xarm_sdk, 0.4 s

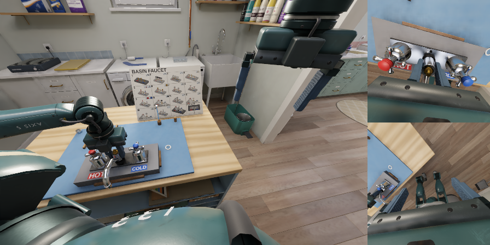R 388 -66 358, 0 0 -100, 0 -100 0, 110. L 284 359 91, 0 1 -100, 51 -86 0, 30. Base. Camera 109 28 493, 71 25 -66, 33 -94 0
right.set_servo_cartesian([387.7, -65.9, 357.7, -180.0, 0.0, 0.1])
right.set_gripper_position(850)
left.set_servo_cartesian([283.5, 358.8, 91.2, -179.8, -0.3, 30.5])
left.set_gripper_position(229)
base.move(0.0, 0.0, 0.0)

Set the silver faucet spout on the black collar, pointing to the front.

right.set_servo_cartesian([387.5, -65.9, 357.4, -180.0, 0.0, 0.0])
left.set_servo_cartesian([282.4, 358.4, 88.6, -179.9, -0.3, 30.5])
left.set_gripper_position(307)
base.move(0.1, 0.0, 0.0)
